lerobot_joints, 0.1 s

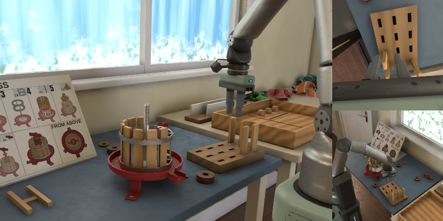R joints 125 14 11 119 -3 48 -101, -136 -379 182, 1 0 -100, -19 -98 0, 29. Torso joints 490. Base. Camera 787 207 434, -70 -67 -23, -70 71 3
{"j1.pos": 125.3, "j2.pos": 14.0, "j3.pos": 11.5, "j4.pos": 118.8, "j5.pos": -3.2, "j6.pos": 47.7, "j7.pos": -101.1, "grip.pos": 26, "t1.pos": 489.7, "forward.pos": 0.0, "left.pos": 0.0, "turn_left.pos": 0.0}

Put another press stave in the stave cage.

{"j1.pos": 129.3, "j2.pos": 14.8, "j3.pos": 9.8, "j4.pos": 119.7, "j5.pos": -2.9, "j6.pos": 45.9, "j7.pos": -109.4, "grip.pos": 26, "t1.pos": 489.7, "forward.pos": 0.1, "left.pos": 0.0, "turn_left.pos": 0.0}
